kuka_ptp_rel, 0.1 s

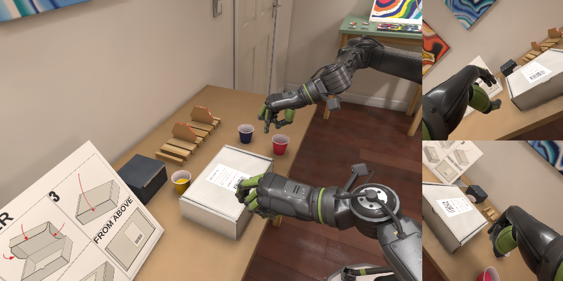R joints 87 46 -84 122 37 -70 71, 527 -110 156, 33 7 -94, 92 20 34, 0, tips 21 44 80, 17 48 124, 6 44 74, -10 40 67, -22 39 60. L joints 85 66 -89 131 21 -53 76, 514 187 167, 52 -13 -84, -82 19 -54, 40, tips 15 -19 124, 24 -74 125, 6 -75 126, -10 -40 66, -21 -39 59. Torso joints 388. Base. Camera 473 565 614, 26 -76 -60, -96 -29 -5

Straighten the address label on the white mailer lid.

R: PTP_REL {A1 -0.03, A2 0.37, A3 0.09, A4 0.07, A5 0.13, A6 0.21, A7 -0.24}
L: GRIP(40.5)
